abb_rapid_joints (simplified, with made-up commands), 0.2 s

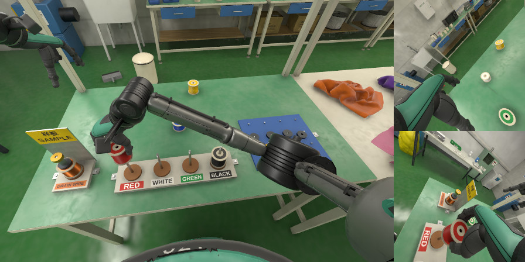R joints 50 5 -62 97 45 -75 3, 385 171 162, 0 0 -100, 36 93 0, 43, tips 15 15 124, 24 73 125, 6 73 125, -11 42 56, -22 42 51. L joints 63 46 -38 76 63 -74 -2, 624 322 267, 0 -1 -100, -96 29 -1, 96, tips 15 12 123, 24 -105 124, 6 -106 125, -10 -40 66, -21 -39 60. Torso joints 338. Base. Head -8 49. Camera 96 -10 569, 62 -9 -78, -13 -99 1
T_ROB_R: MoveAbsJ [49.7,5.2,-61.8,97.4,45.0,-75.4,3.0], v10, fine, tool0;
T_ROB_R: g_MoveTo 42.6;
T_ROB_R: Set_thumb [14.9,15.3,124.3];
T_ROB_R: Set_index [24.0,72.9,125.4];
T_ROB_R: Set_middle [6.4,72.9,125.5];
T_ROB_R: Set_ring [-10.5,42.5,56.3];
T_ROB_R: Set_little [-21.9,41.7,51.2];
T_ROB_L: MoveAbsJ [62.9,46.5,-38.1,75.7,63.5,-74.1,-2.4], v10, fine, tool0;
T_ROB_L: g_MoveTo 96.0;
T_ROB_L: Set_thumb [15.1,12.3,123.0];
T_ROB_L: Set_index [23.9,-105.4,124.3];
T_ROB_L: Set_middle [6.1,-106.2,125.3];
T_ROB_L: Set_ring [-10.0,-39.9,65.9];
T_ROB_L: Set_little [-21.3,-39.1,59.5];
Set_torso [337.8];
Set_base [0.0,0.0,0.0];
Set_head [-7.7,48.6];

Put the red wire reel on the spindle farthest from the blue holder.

T_ROB_R: MoveAbsJ [49.6,5.2,-61.9,97.3,44.9,-75.2,3.0], v10, fine, tool0;
T_ROB_R: g_MoveTo 27.8;
T_ROB_R: Set_thumb [16.0,33.5,121.2];
T_ROB_R: Set_index [22.8,63.1,123.4];
T_ROB_R: Set_middle [6.2,63.0,122.5];
T_ROB_R: Set_ring [-10.8,42.8,56.0];
T_ROB_R: Set_little [-21.4,41.7,51.2];
T_ROB_L: MoveAbsJ [62.8,46.5,-38.1,75.7,63.5,-74.1,-2.3], v10, fine, tool0;
T_ROB_L: Set_thumb [15.1,12.0,123.1];
T_ROB_L: Set_index [23.1,-105.7,124.2];
T_ROB_L: Set_ring [-10.0,-39.9,65.8];
T_ROB_L: Set_little [-21.1,-39.2,59.5];
Set_base [-0.1,-0.2,0.0];
Set_head [-7.8,48.5];
